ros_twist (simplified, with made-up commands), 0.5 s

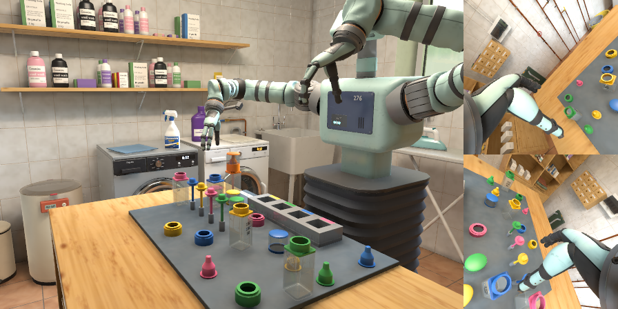R 479 -209 1100, 0 0 -100, 75 66 0, 81, tips 13 -9 104, 18 88 105, 3 89 105. L 468 255 1262, 0 0 -100, -100 2 0, 81, tips 13 9 104, 18 -88 105, 3 -89 105. Base. Camera 979 761 1284, -50 -84 -19, -86 51 0

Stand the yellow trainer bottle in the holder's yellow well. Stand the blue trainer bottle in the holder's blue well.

right_twist: {linear: {x: -0.029, y: -0.029, z: -0.089}, angular: {x: 0.00, y: 0.00, z: 0.62}}
right_gripper: {position: 0.048}
right_thumb: {thumb_x: 0.000, thumb_y: 0.032, thumb_z: 0.000}
right_index: {index_x: 0.000, index_y: -0.026, index_z: 0.000}
right_middle: {middle_x: 0.000, middle_y: -0.020, middle_z: 0.000}
left_twist: {linear: {x: 0.033, y: -0.090, z: -0.059}, angular: {x: 0.01, y: -0.01, z: -0.60}}
left_gripper: {position: 0.039}
left_thumb: {thumb_x: 0.001, thumb_y: -0.040, thumb_z: 0.000}
left_index: {index_x: 0.000, index_y: 0.033, index_z: 0.000}
left_middle: {middle_x: 0.000, middle_y: 0.025, middle_z: 0.000}
cmd_vel: {linear: {x: 0.000, y: 0.000}, angular: {z: 0.000}}
